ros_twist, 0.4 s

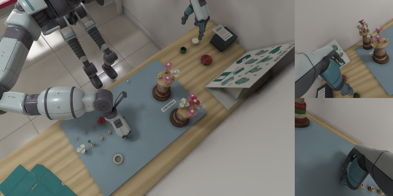R 827 -187 13, 0 -1 -100, 99 -16 0, 0, tips 24 42 133, 28 69 136, 9 54 87. L 679 360 293, 0 0 -100, -100 0 0, 68, tips 22 2 154, 21 -118 155, 9 -54 92. Base. Camera 1005 -210 949, -25 24 -94, 62 79 4

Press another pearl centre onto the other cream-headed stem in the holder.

right_twist: {linear: {x: -0.011, y: -0.073, z: 0.102}, angular: {x: 0.00, y: 0.00, z: 0.00}}
right_gripper: {position: 0.000}
right_thumb: {thumb_x: 0.000, thumb_y: 0.000, thumb_z: 0.000}
right_index: {index_x: 0.000, index_y: 0.000, index_z: 0.000}
right_middle: {middle_x: 0.000, middle_y: 0.003, middle_z: -0.004}
left_twist: {linear: {x: 0.000, y: 0.000, z: 0.000}, angular: {x: 0.00, y: 0.00, z: 0.00}}
left_gripper: {position: 0.068}
left_thumb: {thumb_x: 0.000, thumb_y: 0.000, thumb_z: 0.000}
left_index: {index_x: 0.000, index_y: 0.000, index_z: 0.000}
left_middle: {middle_x: 0.000, middle_y: 0.000, middle_z: 0.000}
cmd_vel: {linear: {x: 0.000, y: 0.000}, angular: {z: 0.000}}
